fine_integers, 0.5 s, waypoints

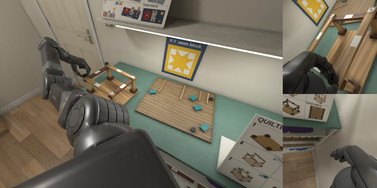R 277 -375 204, -25 4 -97, 95 -16 -26, 96, tips 15 -12 123, 21 106 124, 4 106 125, -13 107 122, -28 104 102. L -18 785 171, 0 -1 -100, -99 14 -1, 20, tips 15 -30 124, 24 -66 125, 6 -63 124, -10 -41 58, -22 -41 53. Base. Head 62 46. Camera 27 73 618, 33 61 -72, 88 -47 0
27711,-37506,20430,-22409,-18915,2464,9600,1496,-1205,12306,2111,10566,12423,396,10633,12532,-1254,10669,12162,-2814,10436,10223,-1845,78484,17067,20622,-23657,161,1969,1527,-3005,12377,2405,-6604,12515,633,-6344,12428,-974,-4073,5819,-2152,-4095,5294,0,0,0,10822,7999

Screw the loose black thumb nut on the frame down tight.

27688,-37555,20424,-22413,-18916,2454,9600,1492,-1200,12307,2112,10562,12425,393,10631,12533,-1256,10666,12164,-2816,10434,10224,-1912,78454,17143,18814,-25116,85,511,1644,-4074,12084,2284,-5716,12269,637,-5907,12263,-1078,-4286,5534,-2143,-4159,5133,-2,5,3,10825,7999
